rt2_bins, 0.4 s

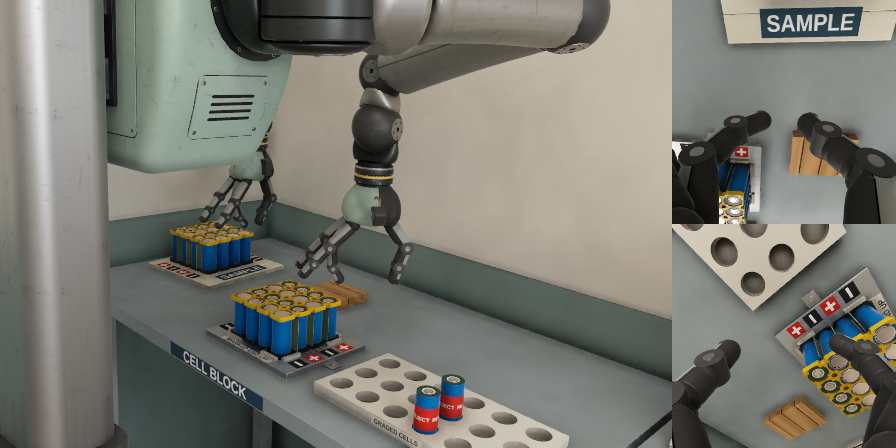R 393 -62 164, 0 0 -100, -77 64 0, 70, tips 0 -44 144, 23 102 129, 0 43 145, -23 102 129. L 517 350 153, 0 0 -100, 100 -7 0, 20, tips 0 20 145, 23 -102 129, 0 -18 146, -23 -98 133. Base. Camera -434 -713 511, 73 64 -25, 67 -74 5

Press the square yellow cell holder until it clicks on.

1 128 128 128 128 128 128 115 128 128 128 128 128 128 128 128 128 128 128 128 128 128 128 128 128 128 214 128 128 128 128 128 128 128 128 128 128 128 128 128 128 128
